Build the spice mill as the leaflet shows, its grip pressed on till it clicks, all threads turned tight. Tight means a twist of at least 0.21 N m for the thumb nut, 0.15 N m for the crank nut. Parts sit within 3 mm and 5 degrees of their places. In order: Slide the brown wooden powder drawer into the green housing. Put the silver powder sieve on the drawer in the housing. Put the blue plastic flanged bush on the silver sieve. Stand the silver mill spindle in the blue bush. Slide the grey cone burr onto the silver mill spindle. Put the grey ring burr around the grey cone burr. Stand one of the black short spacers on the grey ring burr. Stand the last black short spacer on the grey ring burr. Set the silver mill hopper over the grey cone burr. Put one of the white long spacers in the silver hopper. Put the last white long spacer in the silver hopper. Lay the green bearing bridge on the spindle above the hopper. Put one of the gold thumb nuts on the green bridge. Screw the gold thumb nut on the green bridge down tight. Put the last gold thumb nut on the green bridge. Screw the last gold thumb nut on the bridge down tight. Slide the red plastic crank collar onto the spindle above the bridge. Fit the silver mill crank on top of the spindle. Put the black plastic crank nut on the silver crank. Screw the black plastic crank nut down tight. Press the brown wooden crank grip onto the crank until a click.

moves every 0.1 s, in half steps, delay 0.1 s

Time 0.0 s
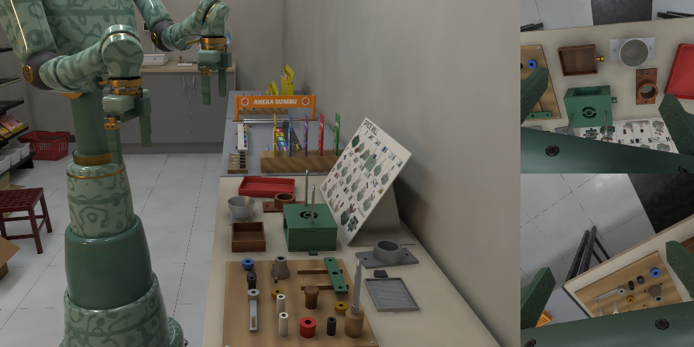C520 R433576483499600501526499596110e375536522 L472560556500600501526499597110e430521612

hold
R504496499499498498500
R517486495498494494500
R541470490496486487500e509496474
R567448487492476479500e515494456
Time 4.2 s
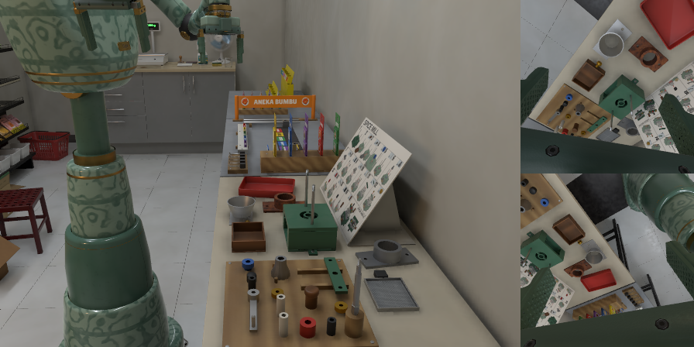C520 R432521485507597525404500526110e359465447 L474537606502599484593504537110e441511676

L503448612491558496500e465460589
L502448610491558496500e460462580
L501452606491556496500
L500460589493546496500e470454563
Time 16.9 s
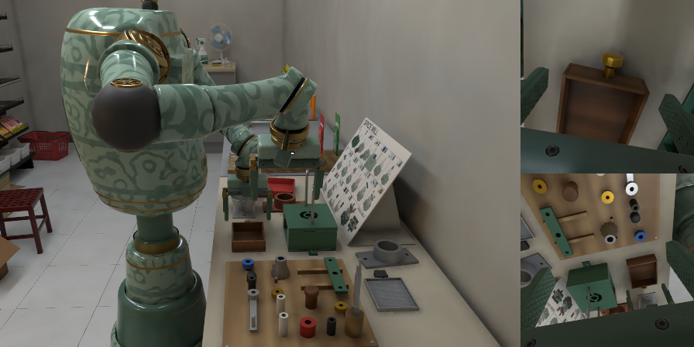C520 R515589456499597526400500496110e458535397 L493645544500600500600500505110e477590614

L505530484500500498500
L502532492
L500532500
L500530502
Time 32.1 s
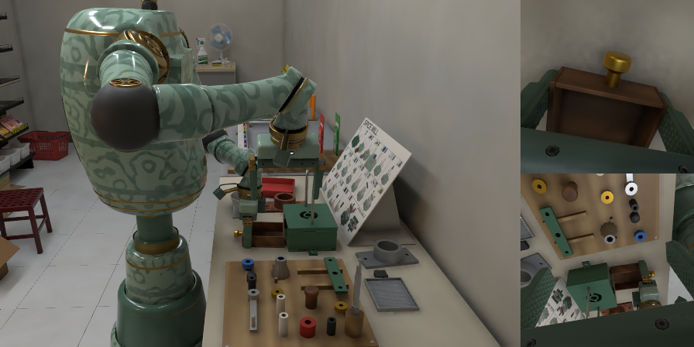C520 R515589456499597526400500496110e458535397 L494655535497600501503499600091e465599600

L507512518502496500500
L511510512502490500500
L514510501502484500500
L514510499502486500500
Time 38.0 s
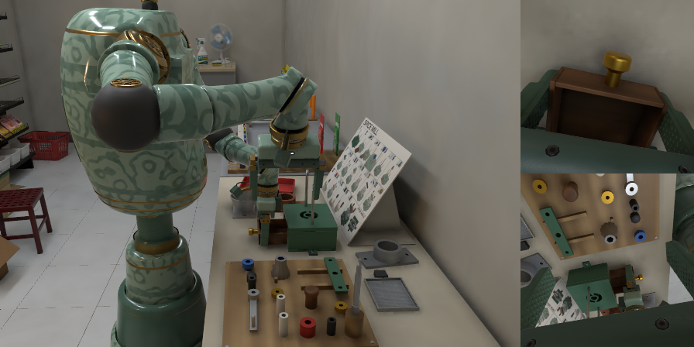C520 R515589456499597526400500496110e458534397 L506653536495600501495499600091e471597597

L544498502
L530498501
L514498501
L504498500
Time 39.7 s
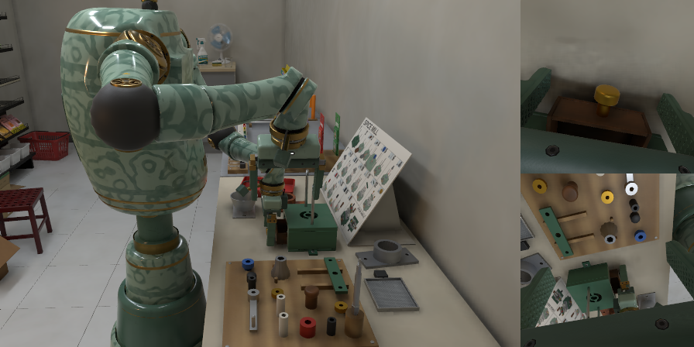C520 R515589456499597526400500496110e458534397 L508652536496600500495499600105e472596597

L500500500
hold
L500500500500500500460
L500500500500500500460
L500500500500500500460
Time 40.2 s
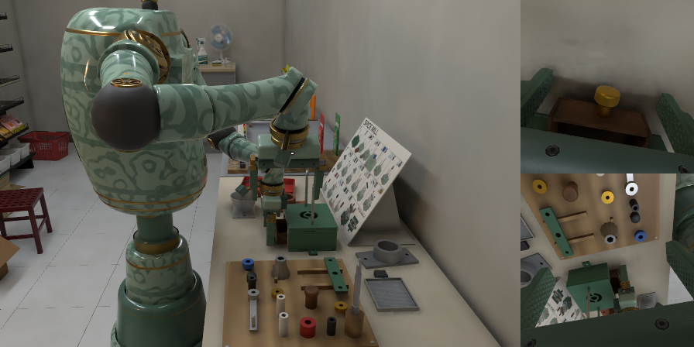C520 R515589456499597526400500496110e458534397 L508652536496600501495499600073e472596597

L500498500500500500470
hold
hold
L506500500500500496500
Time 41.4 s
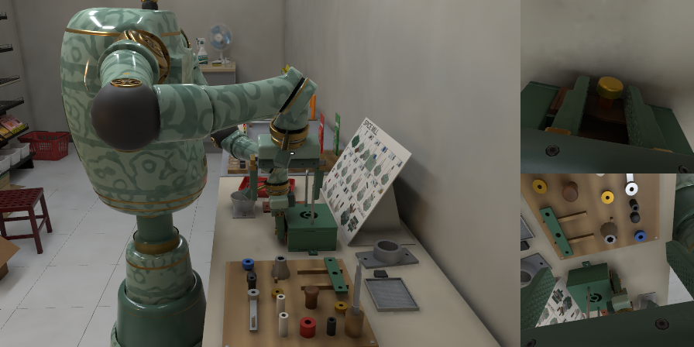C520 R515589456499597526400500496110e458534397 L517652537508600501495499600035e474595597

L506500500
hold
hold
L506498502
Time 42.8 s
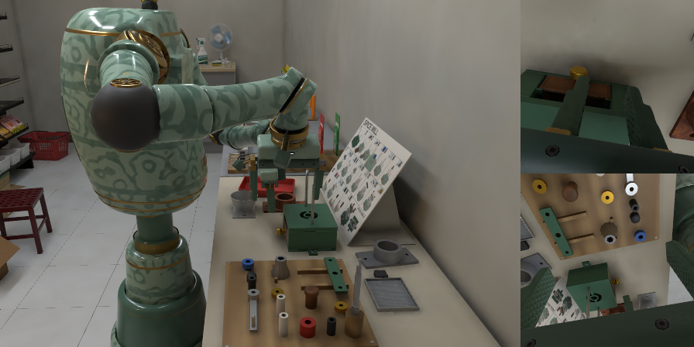C520 R515589456499597526400500496110e458534397 L510633551508600500505499600035e470594615

L485468611502520506500
L485468611502520506500e474464597
L485468613502520504500e466458593
L485468613502520504500e460450592
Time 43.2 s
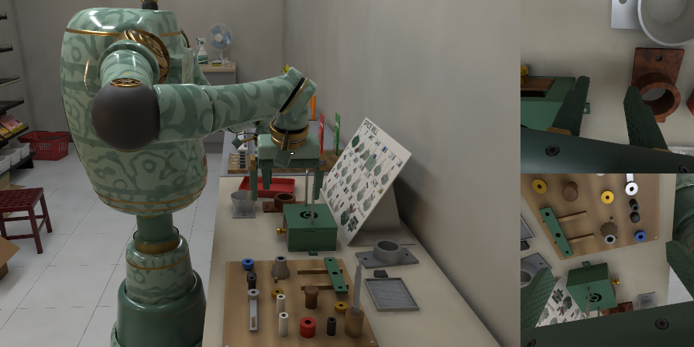C520 R515589456499597526400500496110e458535397 L507626575506600500520499598035e464586637

L485466613502520504500e456444586
L485466613502520504500e451440580
L487466612502520504500e449434574
L487468610502520504500e449430568
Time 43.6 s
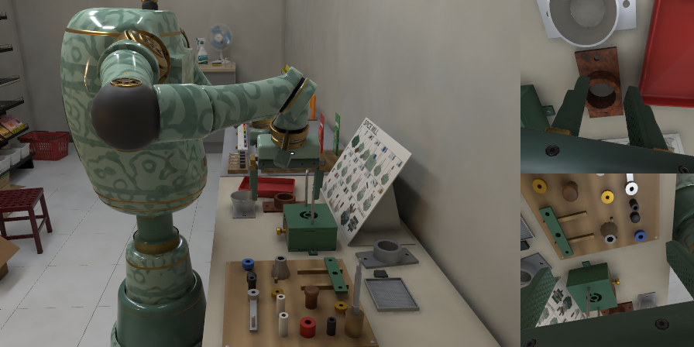C520 R515589456499597526400500496110e458534397 L505620597503600500533499595035e456577651

L488472596502518504500e454434554
L491478574502514502500
L494486548502508502500
L497494522
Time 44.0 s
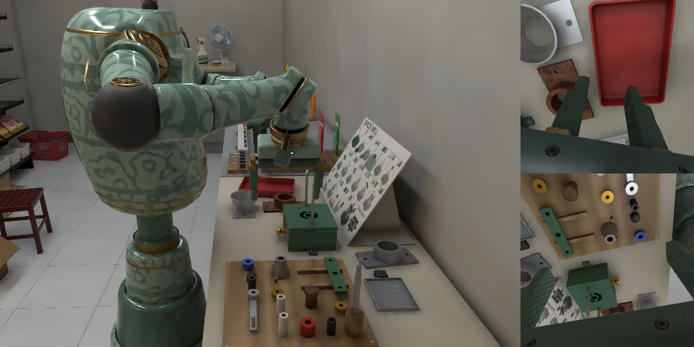C520 R515589456499597526400500496110e458534397 L502613618501600501546499589035e445561664

hold
hold
hold
R500504500 L500504500e504492506
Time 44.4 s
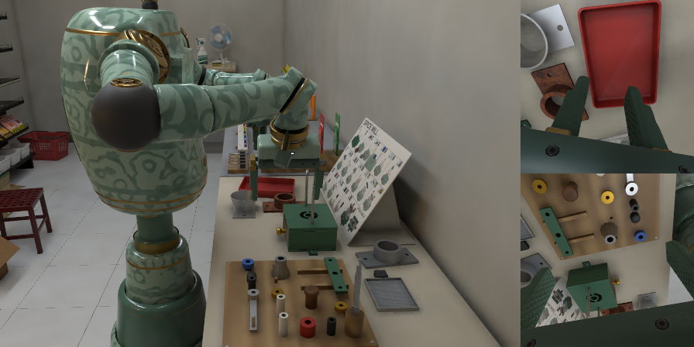C520 R515589456499597526400500496110e458534397 L502613620500600501546499589035e445560664

R500518500e502520500 L500518500e513484515
R500534500e502536500 L500534500e517490519
R500546500e502546498 L500546500e515504515
R500552500e502546500 L500552500e512516511
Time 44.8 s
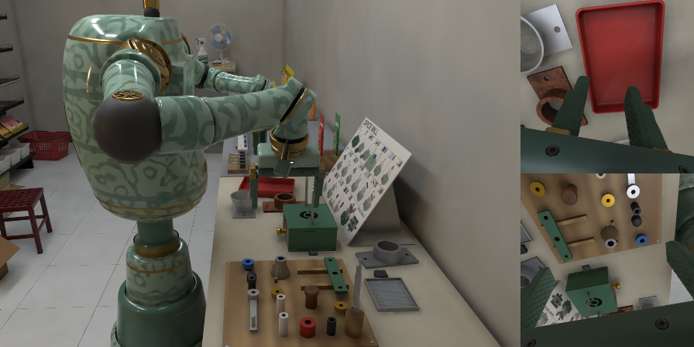C520 R515595456499597526400500496110e459539397 L502619620500600501546499589035e448559666

R498552500e502542500 L500552500e510522506
R498544500e502536498 L498542500e508522506
R498532500e502532498 L500530500e508520508
R500518500e500524498 L500518500e506512506
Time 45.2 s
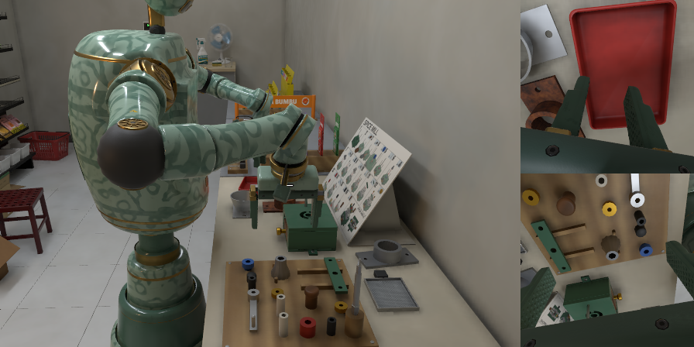C520 R515606456499597526400500496110e459550397 L502630620500600501546499589035e450564668

R498504500
L498498500
R498500500
hold
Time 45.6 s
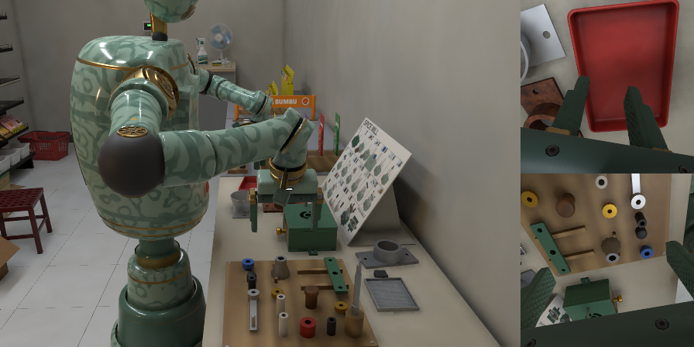C520 R515606456499597526400500496110e459550397 L502630620500600501546499589035e451564669

hold
R503508522496506500460
R508518546492512502460
R513526571490518502460
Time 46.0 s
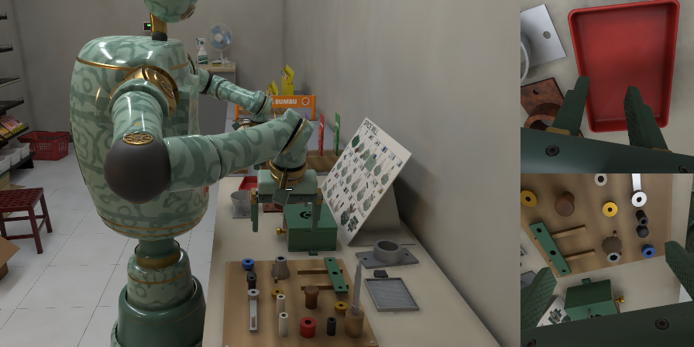C520 R515608459499597524400500499092e460553397 L502630620500600501546499589035e451564669

R516532585488522501467
R516534591486524501500
R516532591486526501500
R516532593488526501500
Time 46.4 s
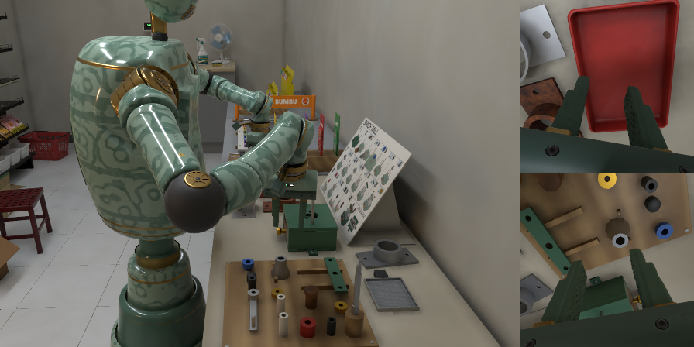C520 R519616480501599513402498518044e482573411 L502630620500600501546499589035e451564669

R514534593488526501500
R514534589488526501500
R514530583488524501500
R509524568490518502500
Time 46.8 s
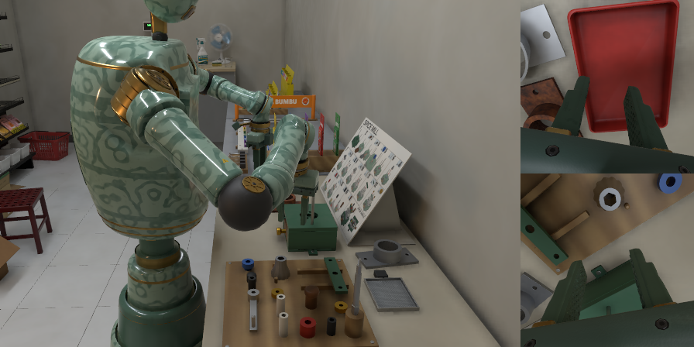C520 R522623500500600503407499536044e499579430 L502630620500600501546499589035e451564669

R506516548494514502500
R503508524
hold
R498500500
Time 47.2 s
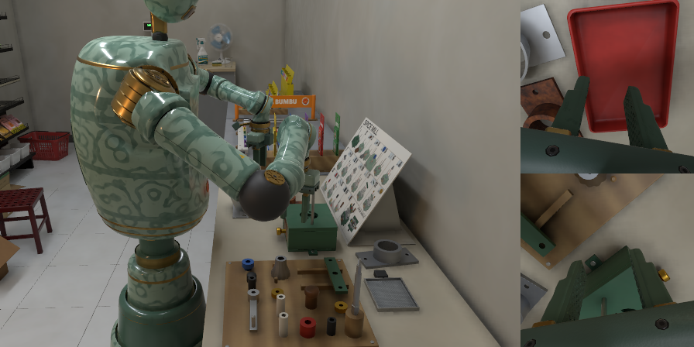C520 R523626507500600500409500542044e504580437 L502630620500600501546499589035e451564669

hold
R504500498
R524508491500494500500e494512500
R547518480500488500500e492520502
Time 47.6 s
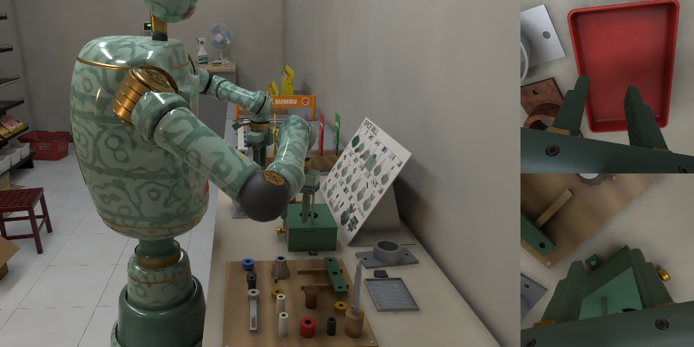C520 R524626506500600501409500541044e504580437 L502630620500600501546499589035e451564669

R571526471500482500500
R588532464500478498500
R594534462500476498500
R594534462500476498500
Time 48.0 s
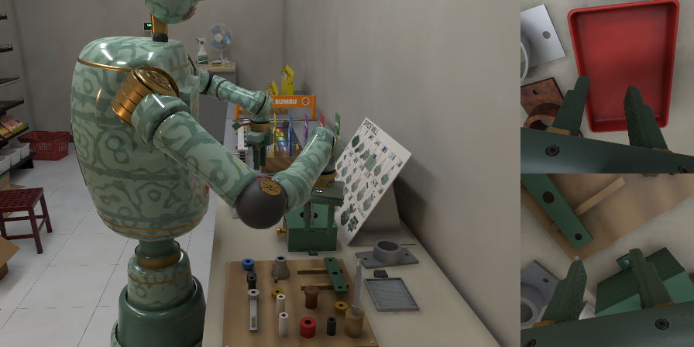C520 R541632500499600501404499527044e502584438 L502630620500600501546499589035e451564669

R598534462500476498500
R598534462500474498500
R596532462500476496500
R590530464500478496500
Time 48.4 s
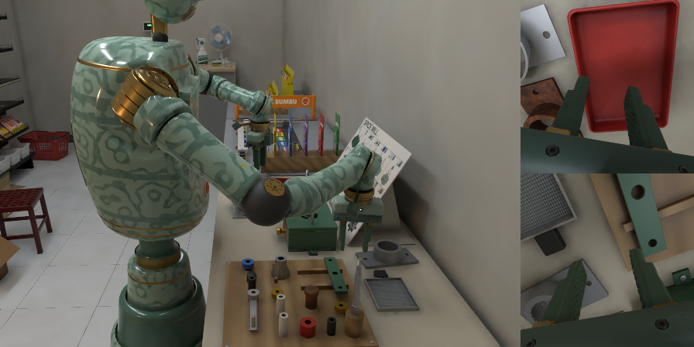C520 R564641490499600501400499507044e506586447 L502630620500600501546499589035e451564669

R573524471500482496500
R555518480500486496500
R530508489
hold
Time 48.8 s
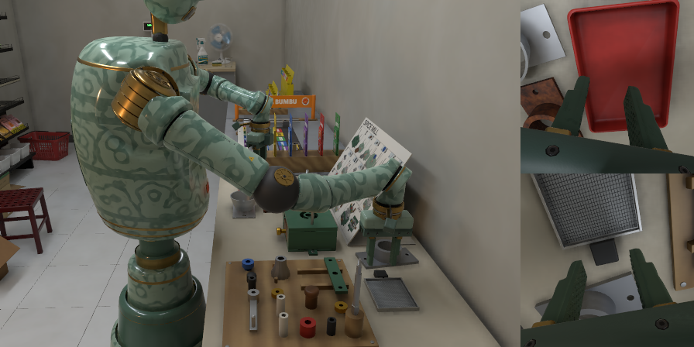C520 R575646485499600501400499497044e510583455 L502630620500600501546499589035e451565669

hold
hold
R500520506500498500500
R497538512
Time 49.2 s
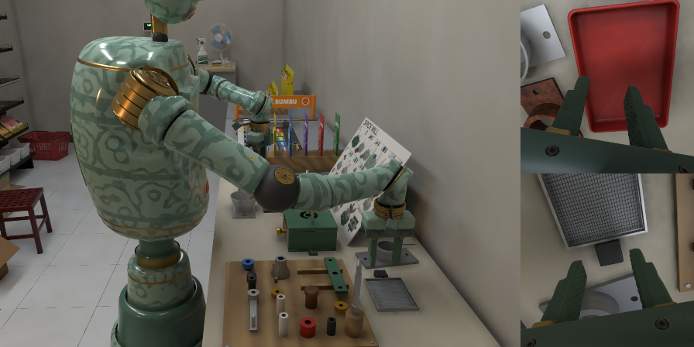C520 R576647486500600501400500496044e510584456 L502630620500600501546499589035e451564669

R496542510
R498538504
R498524502
R500506500
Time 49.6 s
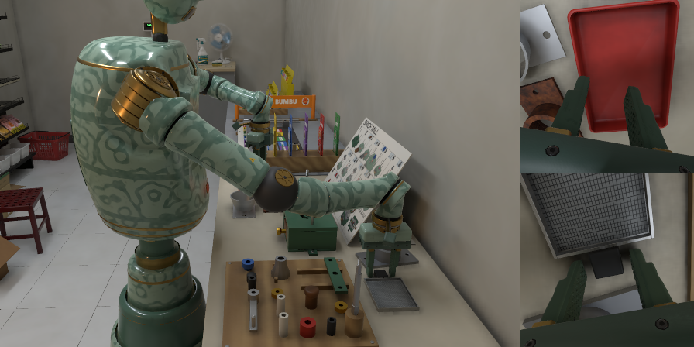C520 R575655487500600501400500496044e509586459 L502630620500600501546499589035e451565669

hold
hold
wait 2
R500500498500500500460
R498500498500500500460
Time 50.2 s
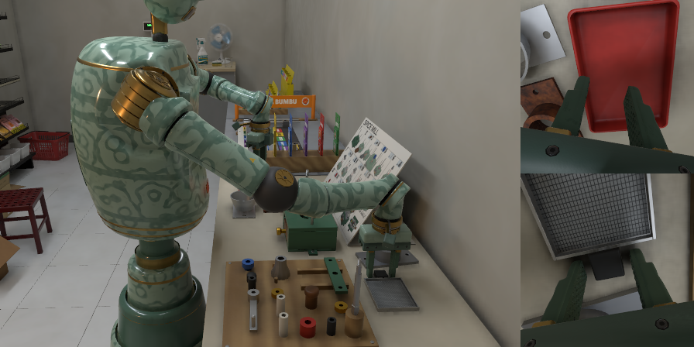C520 R575655487500600501400500496032e509586459 L502630620500600501546499589035e451564669

R498498500500500500468
hold
R500484500
R498458500
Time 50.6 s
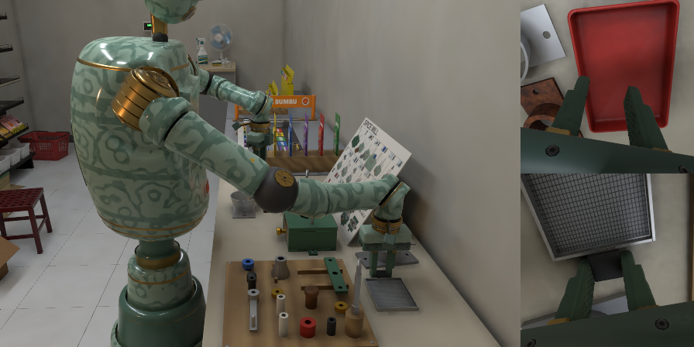C520 R575654487500600501400500496027e509586459 L502630620500600501546499589035e451565669

R474448493
R435454483
R403466476
R387472471
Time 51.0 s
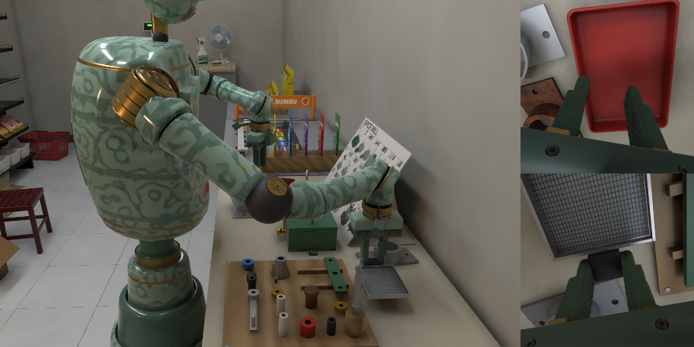C520 R566645485501600501400501496027e506587449 L502631620500600501546499589035e451564669

R385476471
R383476473
R383476473
R383476473
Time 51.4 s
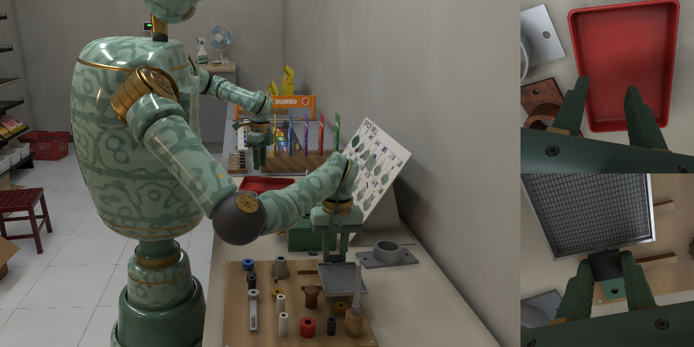C520 R539638478502600501400502496027e489586424 L502630620500600501546499589035e451564669

R385476471
R387476473
R401478476
R421484481
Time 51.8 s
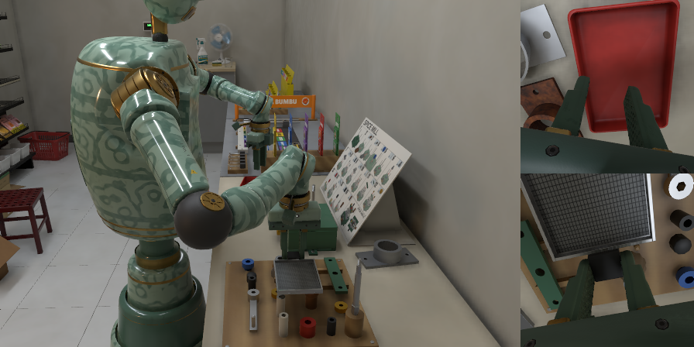C520 R516633472501600501400501496027e477578410 L502630620500600501546499589035e451564669

R448490488
R476496495
hold
R500500500498500500500
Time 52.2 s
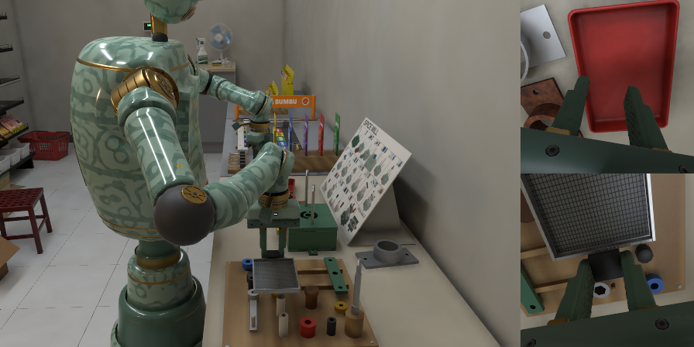C520 R509632471500600501400500496027e473575407 L502630620500600501546499589035e451565669

hold
hold
R500494500 L500494500
R500480500e500476498 L500482500500500498500e498478500
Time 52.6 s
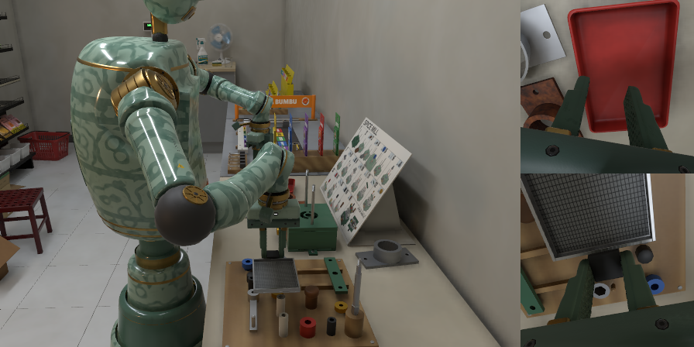C520 R509632471501600500400501496027e473576407 L502630620500600501546499589035e451565669

R500464500e500450498 L500464500e498460500
R498452500e502438498 L498452502e498452498
R498446500e502438498 L498448500e498454500
R500446500e502440498 L500446500e498454500
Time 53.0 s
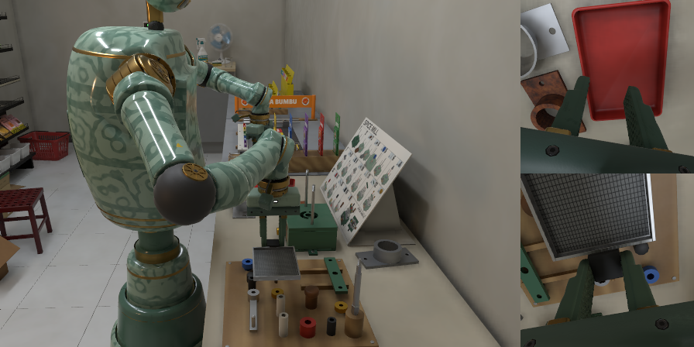C520 R509623471501600500400501496027e474567407 L502622620501600501546498589035e450557669

R500454500e500444498 L500454500e500456498
R498466500e498452500 L500466500e500460498
R498480500e498466502 L498482500e500474496
R500494500e500484500 Le500490498
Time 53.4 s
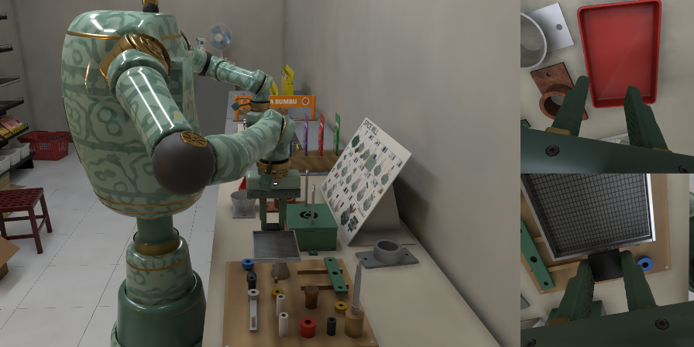C520 R509614471501600500400501496027e474555407 L502613620501600501546499589035e450548668

hold
hold
hold
R498498504500496500500
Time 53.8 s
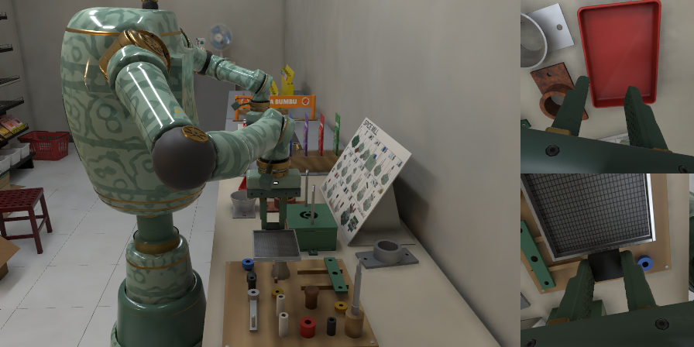C520 R510615471501600500400501496027e474553407 L502613620501600501546499589035e450546668

R489506528500480500500 L500498500
R478518557500460500500
R466526583500442500500
R462530598500432500500
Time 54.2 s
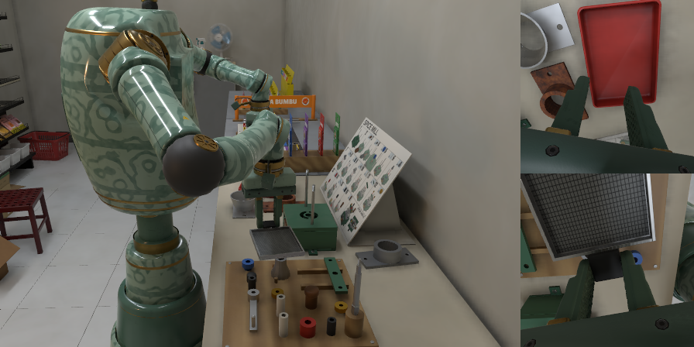C520 R505618482500600501405500469027e479560414 L502613620501600501546499589035e450546668

R460532604500428500500
R460532602500428500500
R458532602500428500500
R458532604502428500500
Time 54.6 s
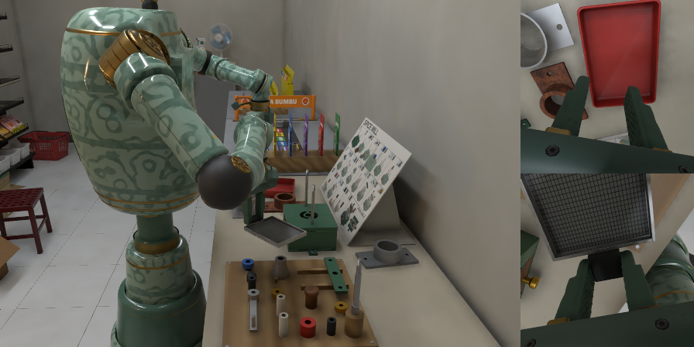C520 R497625502500600500430500428027e487570427 L502613620501600501546499589035e450546668

R460534604502428500500e518554599
R460534602500428500500e508550600
R462536598500430498500
R464540589502438498500
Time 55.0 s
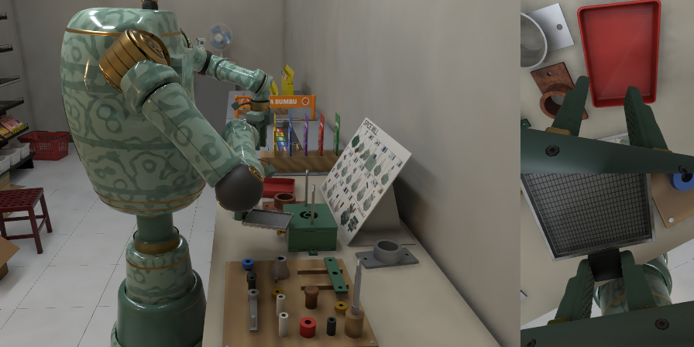C520 R488632525500600500479500402027e492581449 L502613620501600501546499589035e450546668

R478546557502462500500
R491546522502484500500
R498530502
hold
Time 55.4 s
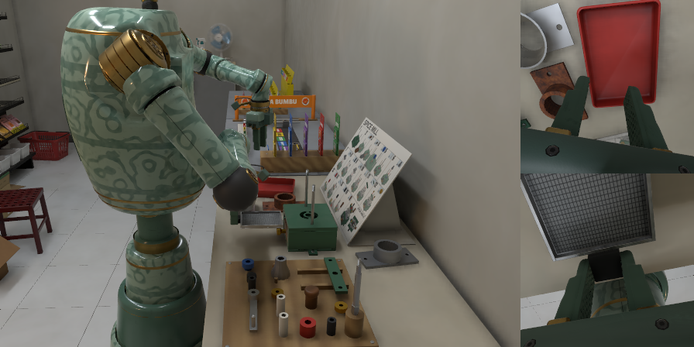C520 R484642535500600500504500400027e489587462 L502613620501600501546499589035e450546668

R500500498
hold
R502500498500498500500
R506502492500490500500
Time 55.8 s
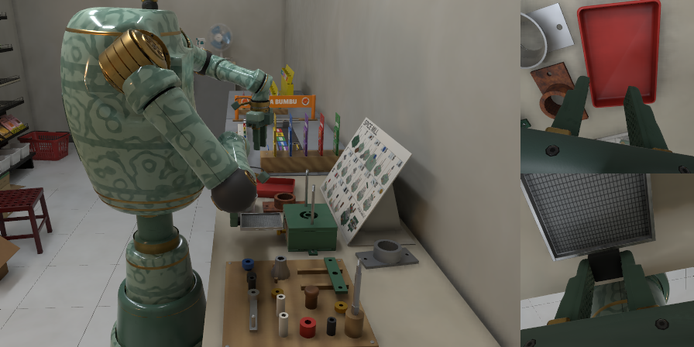C520 R484643535500600501504501400027e489588462 L502613620501600501546499589035e450546668

R513502487500482500500
R516502491500486500500
R514500497
R508498496500502500500
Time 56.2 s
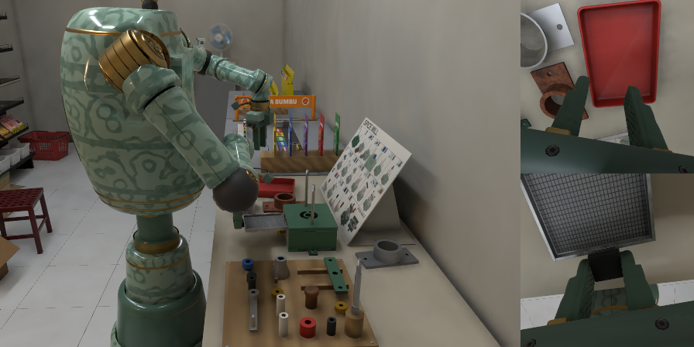C520 R487643533500600501513501401027e490586460 L502613620501600501546499589035e450546668

R504498494500504500500
R504500504500510500500
R505500516500516500500
R503500514500512500500
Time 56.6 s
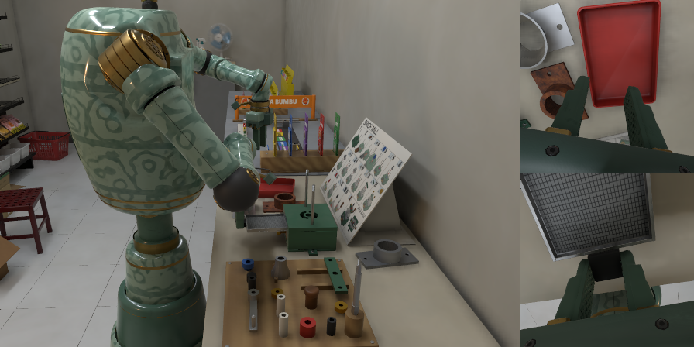C520 R488643534499600500508501400027e490586460 L502613620501600501546499589035e450546668

hold
hold
R500498498
hold
